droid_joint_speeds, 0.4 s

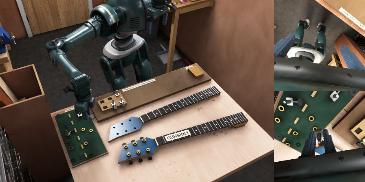R joints 77 89 -71 80 -92 96 -43, 367 -609 1065, 0 -2 -100, -55 83 -1, 19. L joints 117 5 -75 100 -60 101 -79, 284 -52 1245, 0 0 -100, 0 -100 0, 110. Torso joints 466. Base. Camera 1083 -1002 2036, -49 49 -72, 71 71 0

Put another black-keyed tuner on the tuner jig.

[-0.09, 0.18, 0.05, 0.78, 0.13, -0.04, 2.28, 0.88, 0.00, 0.00, 0.00, 0.00, 0.00, 0.00, 0.00, 0.00, 0.000, 0.000, 0.000, 0.000]
